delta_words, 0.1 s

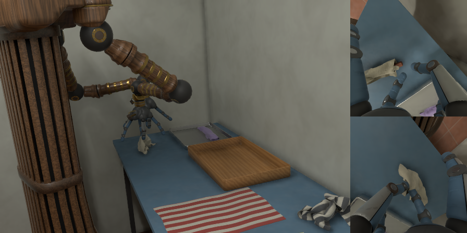R -234 628 1946, -1 100 1, -27 -1 96, 0, tips 0 -9 180, 118 0 176, 0 11 180, -119 0 176. L -221 627 2162, 0 100 0, -25 0 97, 23, tips 0 21 179, 146 0 158, 0 -22 179, -146 0 157. Base. Camera 725, -2 26 97, 100 8 0

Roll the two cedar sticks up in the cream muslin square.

R left 12 down 2 near 6 cw 1t500509495i500500500m500487493r501500500 L right 0 open 1t500499500i500500500m500499500r500500500 B500500500
